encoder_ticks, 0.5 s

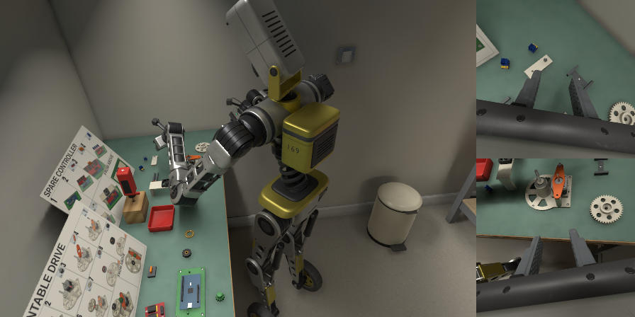R joints 49 46 -67 128 -124 58 11, 376 -26 137, 28 62 -73, 91 -42 -1, 42. L joints 29 26 -29 102 -164 74 30, 574 194 106, 70 -3 -72, -5 -100 0, 44. Torso joints 483. Base. Camera -508 727 902, 58 -53 -61, -71 -70 -6
2605,2571,1289,3507,641,2705,2168,42,2381,2347,1713,3203,187,2892,2394,44,483,0,0,2048

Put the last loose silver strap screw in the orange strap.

2605,2571,1289,3507,641,2705,2168,42,2589,2399,1406,3024,183,2834,2734,44,483,0,0,2048
